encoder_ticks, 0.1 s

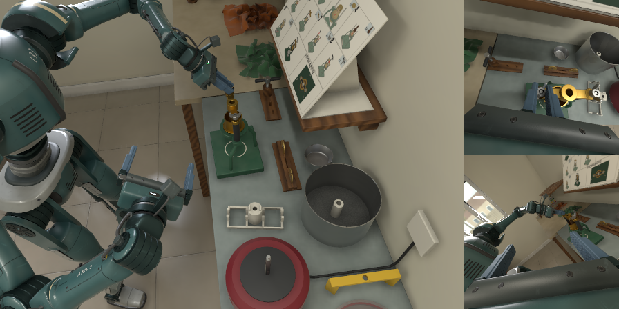R joints 40 37 -13 96 -58 85 -28, 454 -146 404, -8 98 -16, 91 0 -43, 110. L joints 77 59 -83 117 43 -72 -110, 536 256 253, 66 7 -75, 10 -100 0, 16. Torso joints 480. Base. Camera 676 -550 965, -11 61 -79, 99 11 -6
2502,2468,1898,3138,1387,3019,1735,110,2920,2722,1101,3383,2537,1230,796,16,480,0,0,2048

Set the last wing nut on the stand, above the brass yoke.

2502,2468,1898,3138,1388,3019,1735,110,2920,2721,1101,3385,2536,1229,797,34,480,0,0,2048
